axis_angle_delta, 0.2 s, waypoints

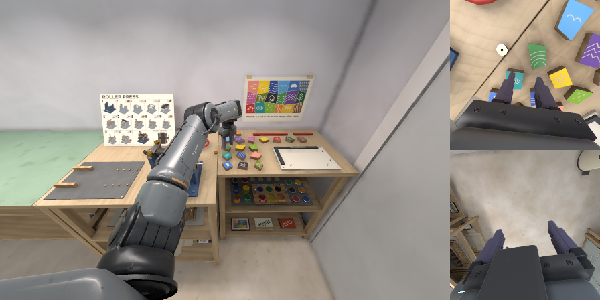R 420 -330 260, 0 0 -100, 0 -100 0, 94. L 281 857 70, 0 0 -100, 90 43 1, 42. Base. Head 83 36. Camera 171 87 602, 10 80 -59, 99 -12 0

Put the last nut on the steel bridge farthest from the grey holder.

right position: 0.0 0.0 0.0
left position: -1.0 0.1 0.0; rotation: 0.00 0.01 1.00 8.8
base: 0.0 0.0 0.0
head: -0.1 0.0
